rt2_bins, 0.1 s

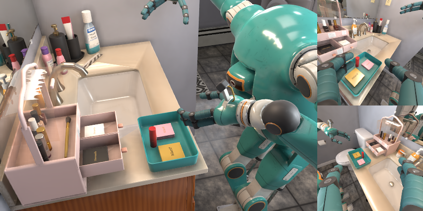R 371 -160 313, 49 73 -49, 85 -51 9, 126, tips 0 -75 146, 12 74 147, -12 74 147. L 375 199 194, 51 -80 -33, -81 -57 14, 72, tips 0 43 146, 12 -46 147, -12 -46 147. Camera 573 783 642, -14 -80 -59, -98 20 -5

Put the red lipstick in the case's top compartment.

0 128 128 128 128 128 128 0 128 128 128 128 128 128 128 128 128 133 127 121 130 126 130 126 128 128 128 128 129 128 128 129 128
